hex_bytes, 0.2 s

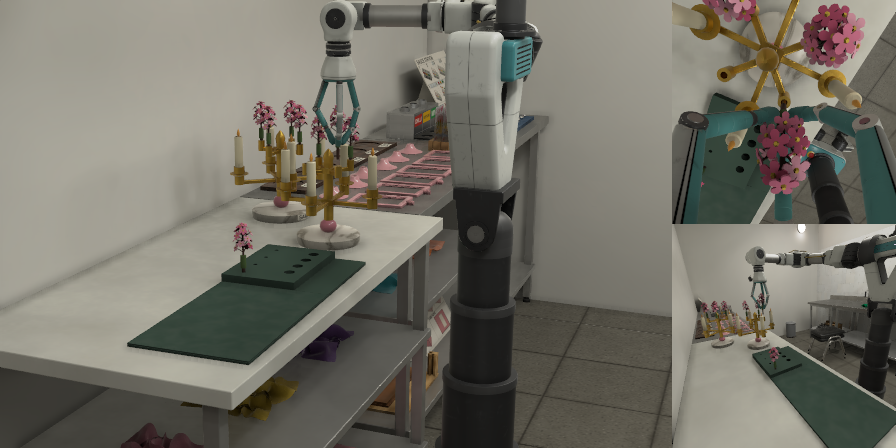R 6 459 2462, 0 100 0, 90 0 -43, 9, tips 0 -12 199, 9 6 199, -10 5 199. Base. Camera 728, 0 26 97, 100 0 0

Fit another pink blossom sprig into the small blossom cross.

800800800800800800FFF800800800800800800800800800800800800
